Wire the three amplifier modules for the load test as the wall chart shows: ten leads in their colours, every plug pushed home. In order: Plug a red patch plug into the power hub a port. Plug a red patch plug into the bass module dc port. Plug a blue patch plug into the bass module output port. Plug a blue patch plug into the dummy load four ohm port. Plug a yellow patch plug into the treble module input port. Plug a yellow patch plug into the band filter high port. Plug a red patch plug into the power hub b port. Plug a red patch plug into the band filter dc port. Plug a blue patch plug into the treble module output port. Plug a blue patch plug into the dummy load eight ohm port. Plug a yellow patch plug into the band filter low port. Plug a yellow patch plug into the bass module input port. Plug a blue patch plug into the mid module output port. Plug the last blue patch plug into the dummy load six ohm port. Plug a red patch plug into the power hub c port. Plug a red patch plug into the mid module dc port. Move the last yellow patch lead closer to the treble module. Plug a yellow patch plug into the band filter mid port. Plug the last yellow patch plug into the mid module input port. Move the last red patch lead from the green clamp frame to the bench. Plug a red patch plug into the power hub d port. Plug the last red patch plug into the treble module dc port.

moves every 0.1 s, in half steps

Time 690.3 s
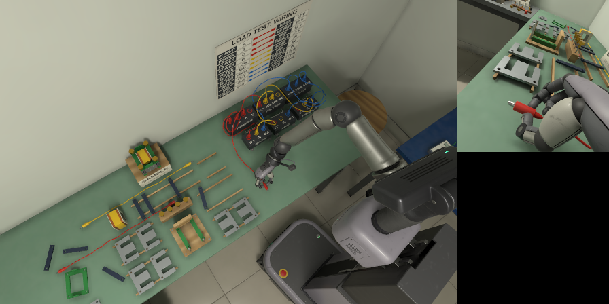C567 R540824349515587454407497464002t515527590i516547592m505537554r491536548e597727380

R504466522520500508500
R508444538532502512500
R513430550540502515500
R515424558544504517500t500505498i501495497
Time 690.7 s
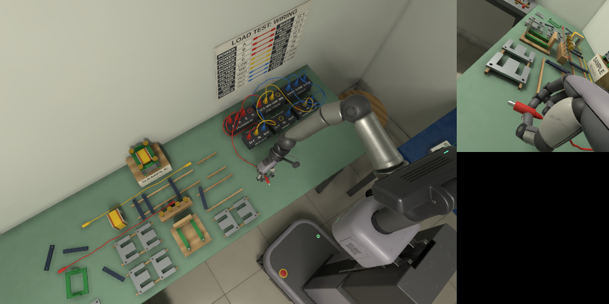C567 R540817354510594466407497464002t515527590i516547592m505537554r491536548e601719380

R515422564548504519500t499506498i501494497
R517428566548502521500t500507497i501493496m500501499
R517432570550502521500i501492496r500501499
R517440574550502519500t501508496i502492495
